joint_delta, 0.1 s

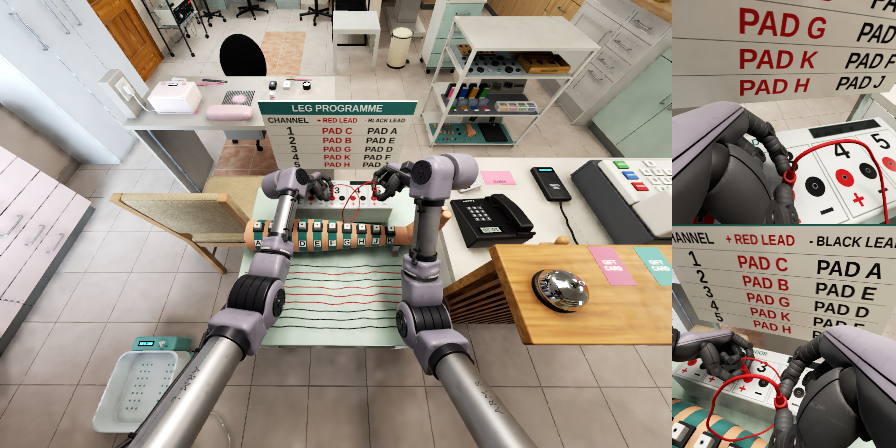R joints 40 -7 94 23 -101 26, 619 -107 1072, -16 58 -80, 99 5 -16, 1, tips 15 35 109, 22 56 110, 5 46 62, -12 43 55, -28 40 50. L joints 50 -11 46 28 -62 14, 716 17 940, -13 -67 -73, -99 6 12, 0, tips 15 -36 109, 22 -56 110, 5 -45 63, -12 -43 55, -28 -40 51. Torso joints 802. Base. Head 0 60. Camera 227 0 1579, 50 0 -87, 0 -100 0

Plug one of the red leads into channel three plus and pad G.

R500500500500500500499t503510496i499490493m500500500r500500500l500500500 L498499499500503499501t503484492i499515490m500500500r500500500l500500500 B500500500 E501500
